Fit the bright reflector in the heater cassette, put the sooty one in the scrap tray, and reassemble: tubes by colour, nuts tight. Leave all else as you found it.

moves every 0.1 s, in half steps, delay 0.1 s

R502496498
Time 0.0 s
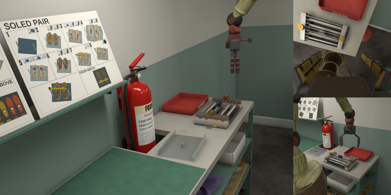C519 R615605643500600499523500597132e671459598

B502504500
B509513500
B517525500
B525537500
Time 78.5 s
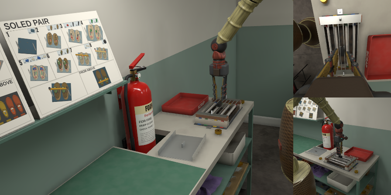C519 R588634618501600500415500553028e641488568

hold
R502496498
R499500496
R500512498
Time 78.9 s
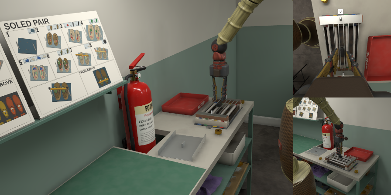C519 R588634618500600500415500552028e640488569

R502522498
R504526499
R504524499
R504520497
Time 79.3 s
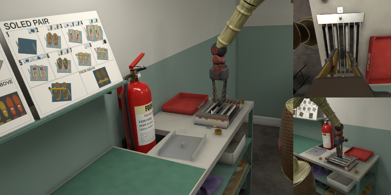C519 R588639618500600500415500552028e639490570

R502514498
hold
R502500498
R502496498500500500472
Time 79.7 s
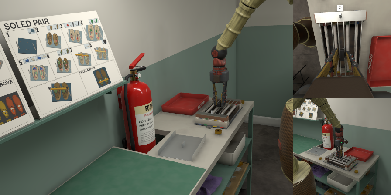C519 R588642618500600500415500552028e637492572

hold
hold
hold
hold
hold
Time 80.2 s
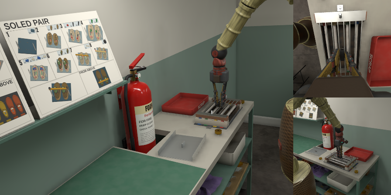C519 R588642618500600500415500552014e637492572

hold
hold
hold
hold
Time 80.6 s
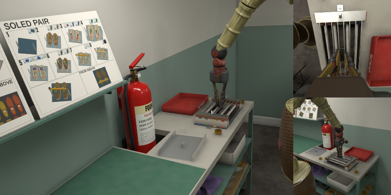C519 R588642618500600500415500552013e637492572

R502478498
R502458498
R502442498
R499440494
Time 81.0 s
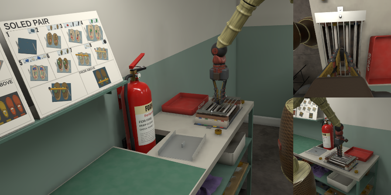C519 R588638618500600500415500552013e639490570

R489438479
R476442459
R455462428
R439486402
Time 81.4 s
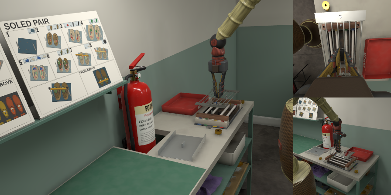C519 R585626613500600500415500552013e643485564

R431504387
R429510385
R431514385498500502500
R431512385
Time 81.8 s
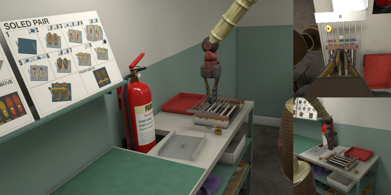C519 R570628591501600501415500553013e637485555

R431512385
R429512385
R429512387
R429512387
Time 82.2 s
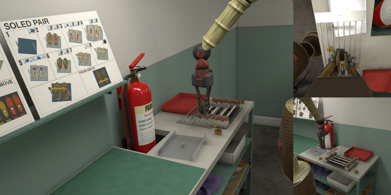C519 R556631567501600501415500553013e629487547

R431512387
R431512387
R429512387
R429512387
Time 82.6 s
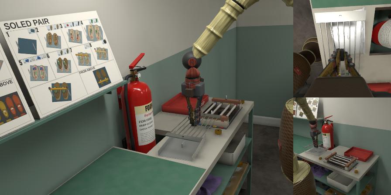C519 R541634544501600501415500553013e619492538

R429512389
R429512389
R429512389
R429512387
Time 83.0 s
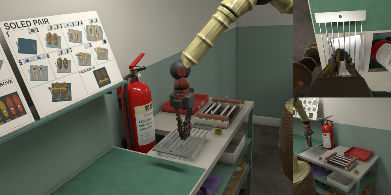C519 R526638520501600501415500553013e608499527

R429512389496500503500
R429510389
R429512389
R429512389
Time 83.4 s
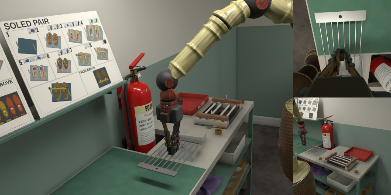C519 R511641497501600501415500553013e598510516

R430520391
R434528396
R452542422
R469550452
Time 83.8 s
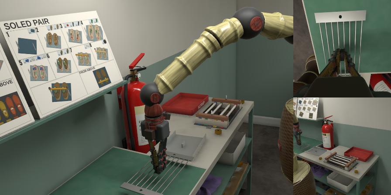C519 R497647475501600501415500553013e588526504

R487544482
R497526496
R503508504
hold
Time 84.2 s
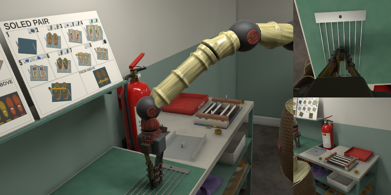C519 R494656471500600500415500553013e584535500

hold
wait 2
R500498502
R500500502
R502494502
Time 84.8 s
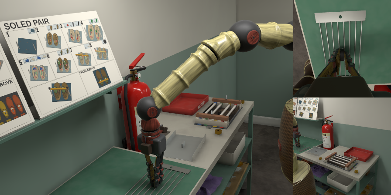C519 R494656471500600500415500553013e583536500

hold
hold
hold
hold
hold
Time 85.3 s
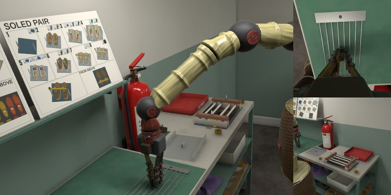C519 R494656471500600500415500553013e583536500

R502496502500500500514
hold
hold
hold
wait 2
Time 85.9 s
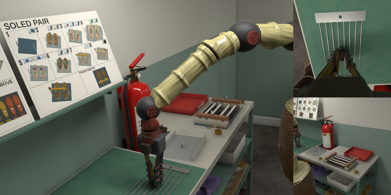C519 R494656471500600500415500553020e583536500

hold
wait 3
R505496503
R505496505
hold
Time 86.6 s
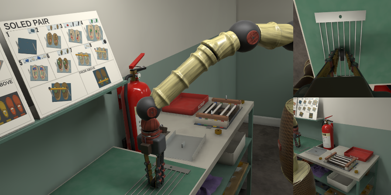C519 R494656471500600500415500553027e583536500

hold
hold
R502478502
R502458502500500500510
R505442505
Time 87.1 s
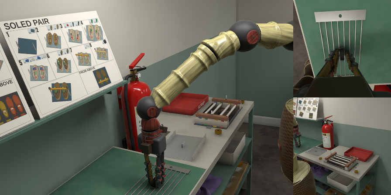C519 R495655471500600500415500553027e584535500

R512442514500504500500
R531450544500512500500
R549460574500520500500
R562472596500528500500
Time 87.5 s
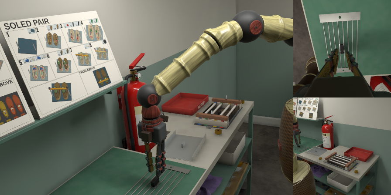C519 R498644477500600500418500557031e590522505

R568478605500534500500
R570484607500538498500
R570486607500540498500
R570486605500540498500
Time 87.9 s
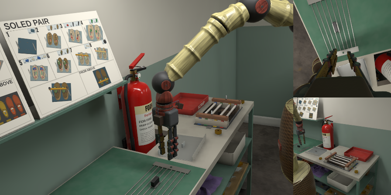C519 R510640495499600500432500573037e597511514

R570486607502542500500
R570484607502544500500
R570486607502544498500
R568486607500544498500
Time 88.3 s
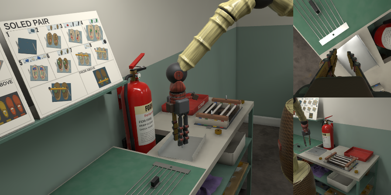C519 R524638517499600500457500590037e606501525

R568486609500546498500
R568484609502546498500
R570484607502544498500
R570484607502544500500
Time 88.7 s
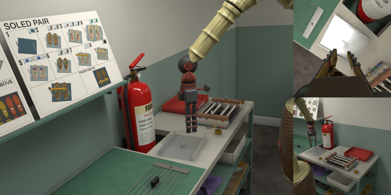C519 R538636539499600499488501599037e616494535

R570486607502544500500
R570486607502542498500
R568486607502540498500
R568486609502538500500
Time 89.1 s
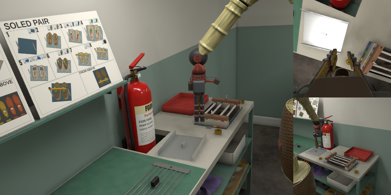C519 R552633560499600500519501598037e625489544

R568486609502536500500
R568492605500534498500
R560500594502530498500
R542514569502520498500
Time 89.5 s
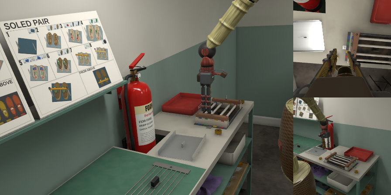C519 R566631582499600499544501590037e634486552

R524524539502510500500
R508520515
hold
hold
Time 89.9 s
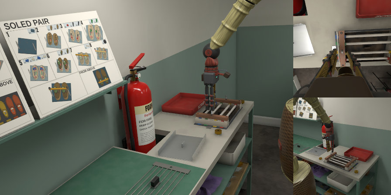C519 R572636592499600499553501585037e634488557

hold
R502496500
hold
hold
R500498498
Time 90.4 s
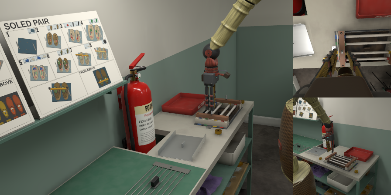C519 R572635592499600500552500585037e634488557

hold
hold
hold
R504512499
R504528499500500498500
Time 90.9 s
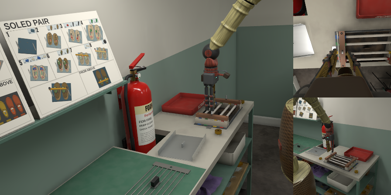C519 R572635592499600500552500585037e634488557

R504536499
R500532500
R502528500
R504522499
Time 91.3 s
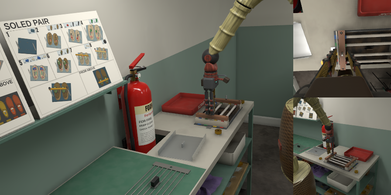C519 R572642592501600500552500585037e630491559

R504518499
R502516500
hold
hold
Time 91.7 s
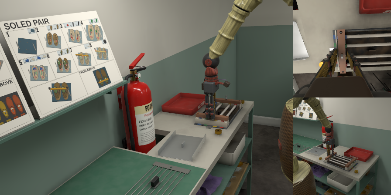C519 R572647592501600500552500585037e627494561

R502496500
R504498499500500500462
hold
hold
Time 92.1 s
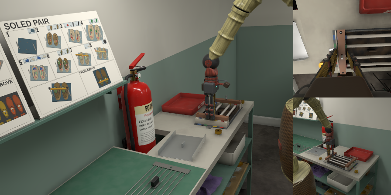C519 R572648592500600500552500585037e627494561

hold
hold
hold
hold
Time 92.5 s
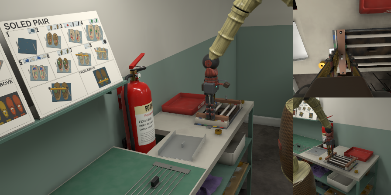C519 R572648592501600500552500585024e627494561

hold
hold
hold
hold
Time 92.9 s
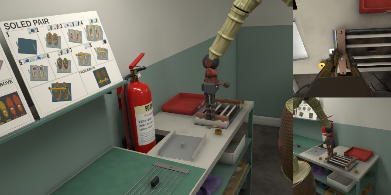C519 R572648592501600500552500585023e627494561

hold
R502478500
R502460500
R502446500
R502446500
